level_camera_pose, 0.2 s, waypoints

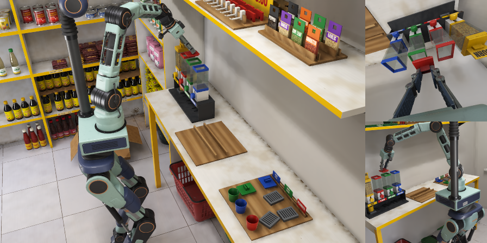R 18 855 1994, 55 82 19, -34 1 94, 27. Base. Camera 1226, -2 56 83, 100 3 0
R504714748555582519466501594027 B500500500

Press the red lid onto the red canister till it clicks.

R500715761555581520465500594017
